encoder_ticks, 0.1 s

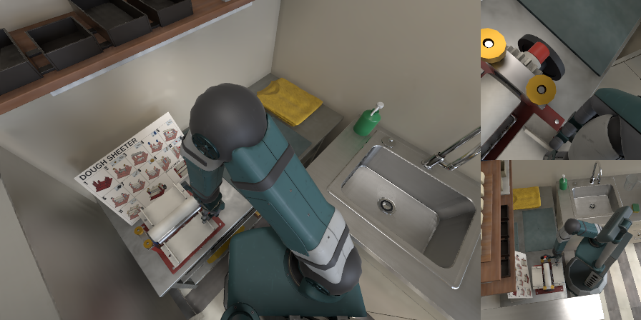R joints -55 37 133 12 103, 233 301 135, -42 42 -80, 53 -61 -59, 0, tips 15 36 124, 17 54 125, 6 45 63. Torso joints 830. Base. Camera 9 174 917, 53 1 -85, 1 -100 0
1419,2464,3564,2187,3219,0,15,36,124,17,54,125,6,45,63,830,0,0,2048

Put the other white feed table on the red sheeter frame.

1423,2476,3559,2178,3222,0,17,49,119,19,43,120,6,44,64,830,0,0,2048
